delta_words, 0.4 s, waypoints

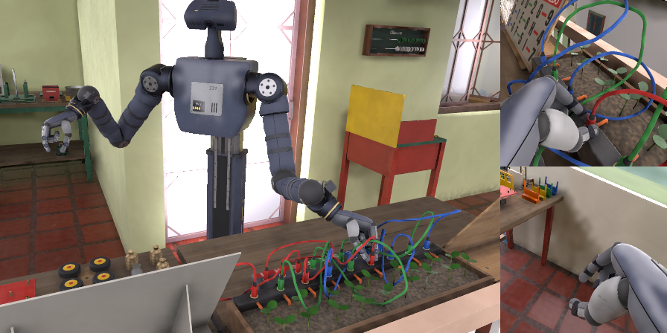R -630 396 1271, 5 92 -39, -84 -17 -52, 15, tips 15 25 124, 15 68 126, 6 43 74, -10 40 66, -21 39 59. L 327 524 879, 20 70 -68, -98 10 -19, 1, tips 19 -35 125, 16 -57 127, 7 -45 63, -10 -43 56, -21 -41 51. Base. Camera 611, 1 32 95, 100 -4 0

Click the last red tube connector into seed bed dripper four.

R right 1 near 2 tipaway 0 close 1t500500500i500500500m500500500r500500499l500500500 L left 1 down 2 near 1 tipleft 3 close 1t499474489i505527487m500500500r499501501l500500501 B500500500
